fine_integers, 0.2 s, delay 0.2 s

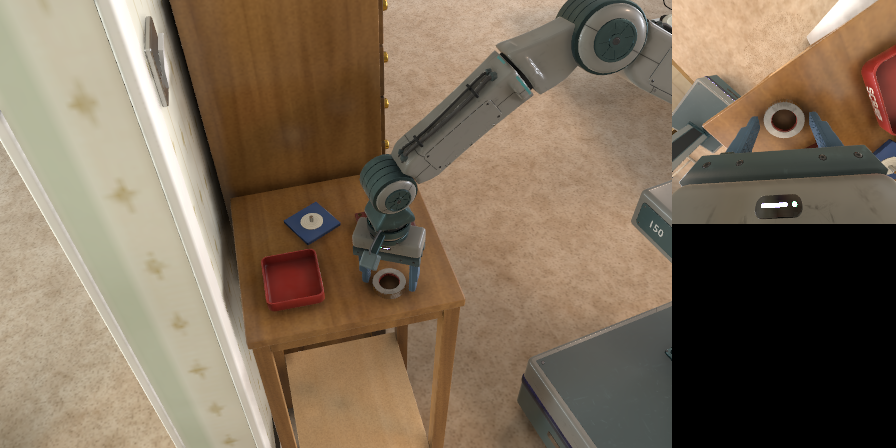R 658 -155 20, 0 0 -100, 79 -62 0, 72. Camera 938 482 889, -20 -66 -72, -93 36 -7
65757,-15523,2007,28248,13720,-31,7166

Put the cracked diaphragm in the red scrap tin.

65483,-17063,7157,29131,7029,2415,5267
